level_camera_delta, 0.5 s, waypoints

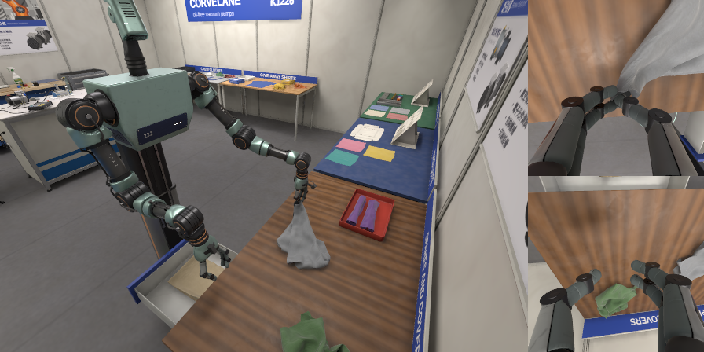R -170 731 517, 30 95 -8, 51 -9 86, 41, tips 0 -30 146, 12 29 147, -12 28 147. L 181 800 991, 0 100 0, -65 0 -76, 0, tips 0 6 144, 12 -6 146, -12 -5 145. Base. Camera 1716, -1 55 84, 100 2 0

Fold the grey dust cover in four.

R492520492510533521501t500500500i500500500m500501500 L504501520500499500500t500477486i500518490m500515492 B500500500
